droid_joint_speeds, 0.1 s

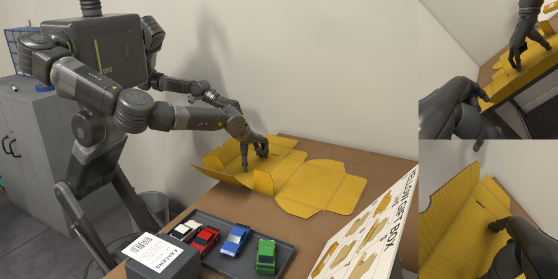R joints 63 -9 -92 50 80 -37 -34, 470 205 814, 16 1 -99, 7 100 2, 96, tips 15 -12 123, 24 108 123, 6 109 125, -10 40 67, -21 39 60. L joints -45 23 23 128 38 -26 -6, 293 370 860, 44 0 -90, -90 0 -44, 32, tips 15 -14 124, 15 -79 125, 6 -43 74, -10 -40 66, -22 -39 60. Torso joints 357. Base. Camera 970 -730 1390, -54 73 -41, 82 57 -5

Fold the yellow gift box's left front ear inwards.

[0.00, 0.00, 0.00, 0.00, 0.01, 0.00, -0.01, 0.05, 0.000, 0.000, 0.000, 0.000, 0.000, 0.000, 0.000, 0.000, 0.000, 0.000, 0.000, 0.000, 0.000, 0.000, 0.000, 0.30, -0.10, -0.33, -0.44, -0.10, 0.37, -0.15, 0.66, 0.000, 0.000, 0.000, 0.000, 0.000, 0.000, 0.000, 0.000, 0.000, 0.000, 0.000, 0.000, 0.000, 0.000, 0.000, 0.000, 0.000, 0.000, 0.00]
